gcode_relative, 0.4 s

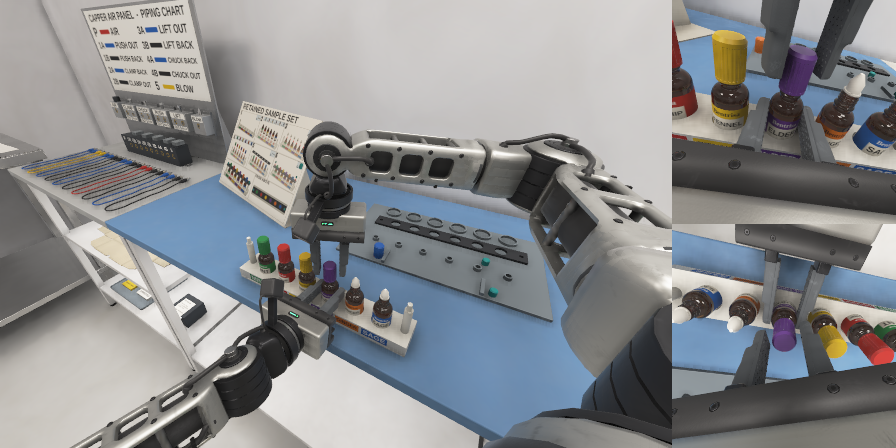R 411 -242 102, 0 0 -100, 65 76 0, 33. L 410 -239 46, 42 -89 -17, -90 -43 0, 32. Base. Camera 113 -50 424, 69 -47 -55, -57 -82 0

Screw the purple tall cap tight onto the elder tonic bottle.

T1 G91 G1 X0.0 Y0.0 Z0.0 A0.0 B0.0 C-0.3 S25.5
T2 G91 G1 X0.0 Y0.0 Z0.0 A0.0 B0.0 C0.0 S0.7
